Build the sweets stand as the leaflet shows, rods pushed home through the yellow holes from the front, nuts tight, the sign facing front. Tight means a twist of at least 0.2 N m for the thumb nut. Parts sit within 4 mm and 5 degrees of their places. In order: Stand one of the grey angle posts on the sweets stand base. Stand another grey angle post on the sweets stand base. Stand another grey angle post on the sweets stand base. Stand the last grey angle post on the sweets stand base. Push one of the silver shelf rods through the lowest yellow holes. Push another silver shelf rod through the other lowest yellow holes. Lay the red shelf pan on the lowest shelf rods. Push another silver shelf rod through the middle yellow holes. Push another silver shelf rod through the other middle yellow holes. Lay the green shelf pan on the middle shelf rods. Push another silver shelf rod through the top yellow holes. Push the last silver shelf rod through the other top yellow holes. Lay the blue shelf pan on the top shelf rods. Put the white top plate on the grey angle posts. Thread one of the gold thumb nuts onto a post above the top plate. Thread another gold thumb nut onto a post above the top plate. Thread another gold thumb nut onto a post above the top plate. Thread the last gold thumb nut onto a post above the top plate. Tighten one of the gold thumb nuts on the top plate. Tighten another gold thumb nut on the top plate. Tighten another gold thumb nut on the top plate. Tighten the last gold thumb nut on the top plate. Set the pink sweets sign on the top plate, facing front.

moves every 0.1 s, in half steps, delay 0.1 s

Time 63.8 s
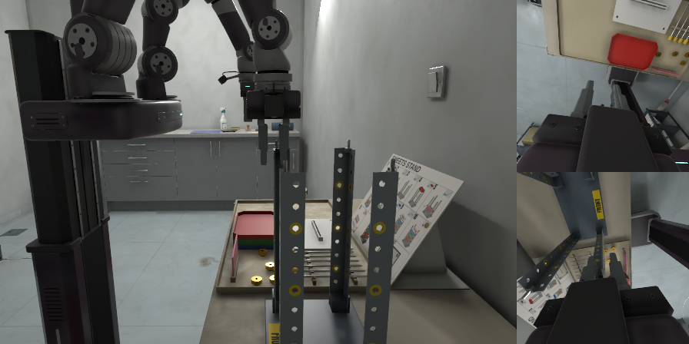C511 R505528409500600500400500500028e469411418 L490516557500600500500500400034e452404538

R498494499
R498472499
R498446499
R497428500
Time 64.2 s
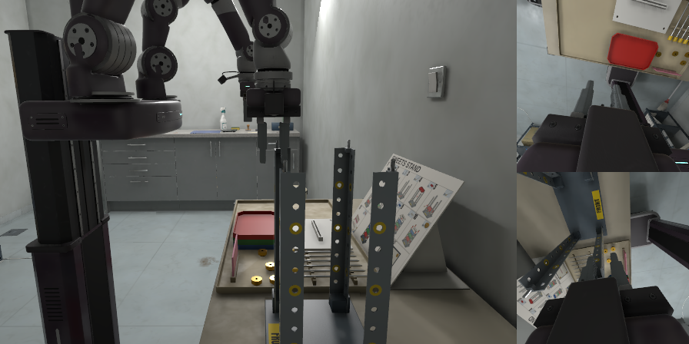C511 R506524409500600500400500500028e466408418 L490516557499600500500500400034e452404538

R496428502
R496454502
R497484500
hold
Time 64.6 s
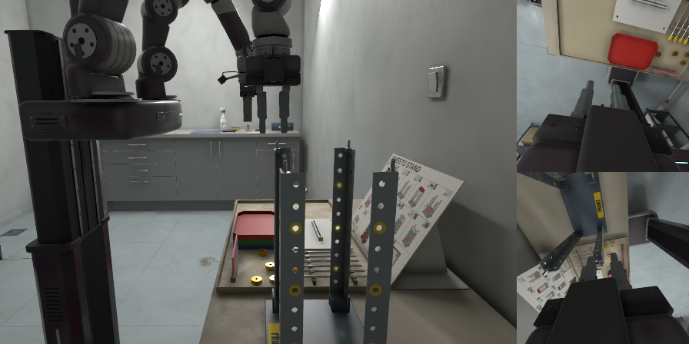C511 R505513409500600499400500500028e460404420 L490516557500600500500500400034e452404538

hold
hold
hold
B500504500
